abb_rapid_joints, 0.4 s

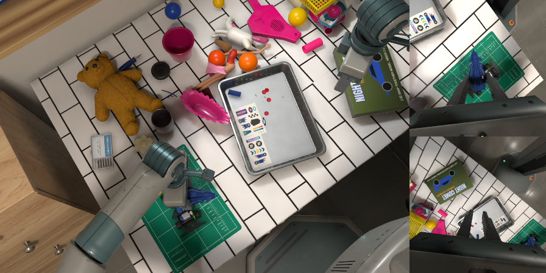R joints 101 61 -70 133 115 -107 57, 403 -299 250, 0 0 -100, -34 94 0, 27. L joints 91 37 -93 117 -84 90 -53, 494 148 72, -13 2 -99, -73 67 11, 50. Torso joints 565. Camera 277 180 1099, 28 -17 -94, -68 -73 -7
T_ROB_R: MoveAbsJ [101.2,61.4,-70.0,133.1,114.8,-107.1,56.6], vmax, fine, tool0;
T_ROB_R: g_MoveTo 27.3;
T_ROB_L: MoveAbsJ [91.0,36.8,-93.0,116.9,-83.7,89.8,-52.5], vmax, fine, tool0;
T_ROB_L: g_MoveTo 50.3;
Set_torso [565.4];

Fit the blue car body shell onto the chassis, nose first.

T_ROB_R: MoveAbsJ [101.4,61.4,-70.0,133.0,115.0,-107.3,56.6], vmax, fine, tool0;
T_ROB_L: MoveAbsJ [92.6,41.1,-95.0,118.0,-81.2,90.0,-34.5], vmax, fine, tool0;
T_ROB_L: g_MoveTo 47.6;
Set_torso [563.3];
